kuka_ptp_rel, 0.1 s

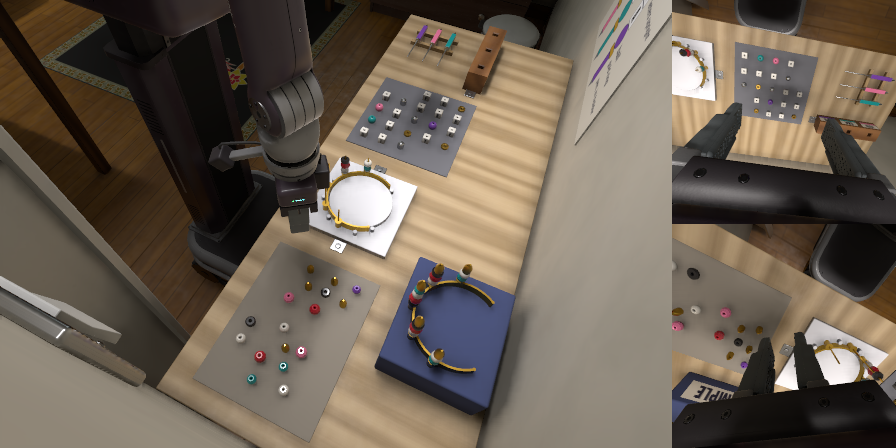R joints 19 17 72 82 3 9 -60, 325 -278 885, 0 1 -100, -61 80 1, 26. L joints -10 21 7 131 1 21 9, 345 137 1062, 0 -1 -100, 0 100 -1, 94. Torso joints 830. Base. Camera 518 -566 1398, -22 49 -84, 90 44 3

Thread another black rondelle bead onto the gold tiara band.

R: PTP_REL {A1 3.86, A2 2.99, A3 -1.17, A4 -2.72, A5 0.45, A6 1.27, A7 -6.23}
